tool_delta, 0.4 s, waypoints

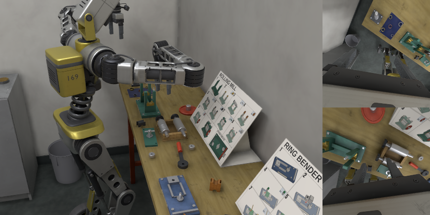R 15 639 1400, 6 100 2, 77 -3 -64, 57. L -247 472 1778, 0 100 0, 55 0 -83, 110. Base. Camera 815, 0 46 89, 100 -1 0

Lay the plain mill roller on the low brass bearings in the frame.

R492552519502498450500 L500500500 B500500500
